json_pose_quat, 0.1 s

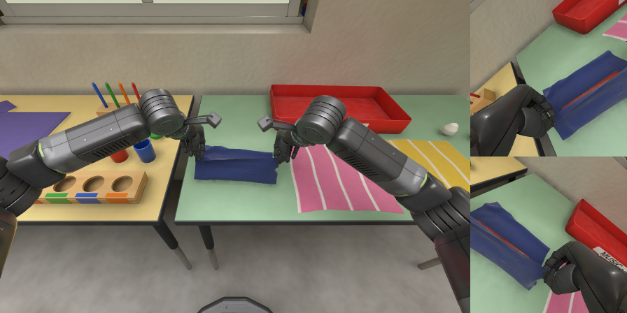R 519 -130 85, -13 9 -99, 99 1 -13, 0, tips 15 45 122, 21 56 125, 4 55 124, -13 52 122, -27 54 109. L 541 110 84, -13 -6 -99, -99 11 13, 0, tips 15 -43 123, 21 -55 125, 4 -53 124, -12 -50 121, -28 -52 110. Base. Head 0 40. Camera 142 0 513, 68 0 -74, 0 -100 0
{"right": {"position": [0.519, -0.130, 0.085], "rotation": [0.076, -0.704, -0.706, 0.015], "gripper": 0.000, "thumb": [0.015, 0.045, 0.122], "index": [0.021, 0.056, 0.125], "middle": [0.004, 0.055, 0.124], "ring": [-0.013, 0.052, 0.122], "little": [-0.027, 0.054, 0.109]}, "left": {"position": [0.541, 0.110, 0.084], "rotation": [0.068, 0.667, -0.742, -0.023], "gripper": 0.000, "thumb": [0.015, -0.043, 0.123], "index": [0.021, -0.055, 0.125], "middle": [0.004, -0.053, 0.124], "ring": [-0.012, -0.050, 0.121], "little": [-0.028, -0.052, 0.110]}, "base": [0.000, 0.000, 0.000], "head": [0.001, 0.698]}

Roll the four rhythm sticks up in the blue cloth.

{"right": {"position": [0.528, -0.131, 0.080], "rotation": [0.079, -0.710, -0.700, 0.018], "thumb": [0.016, 0.050, 0.120], "index": [0.020, 0.051, 0.123], "middle": [0.004, 0.054, 0.124], "ring": [-0.013, 0.053, 0.122]}, "left": {"position": [0.551, 0.109, 0.080], "rotation": [0.073, 0.665, -0.743, -0.028], "thumb": [0.016, -0.050, 0.120], "index": [0.020, -0.048, 0.123], "middle": [0.004, -0.052, 0.124], "little": [-0.027, -0.053, 0.110]}}
